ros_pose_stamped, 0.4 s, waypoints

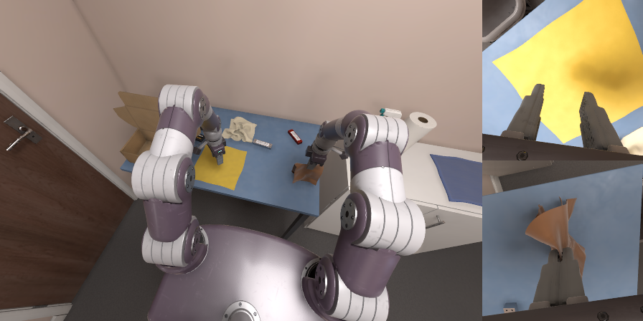R 519 -176 943, 0 0 -100, -100 0 0, 3. L 472 248 924, 0 0 -100, 71 70 0, 44. Base. Camera 13 18 1633, 55 14 -82, 24 -97 0
right_pose: {position: {x: 0.5191, y: -0.1755, z: 0.9432}, orientation: {x: -0.707, y: 0.707, z: 0.002, w: 0.000}}
right_gripper: {position: 0.0031}
left_pose: {position: {x: 0.4717, y: 0.2478, z: 0.9242}, orientation: {x: 0.384, y: 0.923, z: 0.000, w: 0.001}}
left_gripper: {position: 0.0440}
base: {forward: 0.0000, left: 0.0000, turn_left: 0.000}

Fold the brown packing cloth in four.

right_pose: {position: {x: 0.5193, y: -0.1756, z: 0.9431}, orientation: {x: -0.708, y: 0.707, z: 0.002, w: 0.000}}
right_gripper: {position: 0.0021}
left_pose: {position: {x: 0.4719, y: 0.2477, z: 0.9242}, orientation: {x: 0.384, y: 0.923, z: 0.001, w: 0.001}}
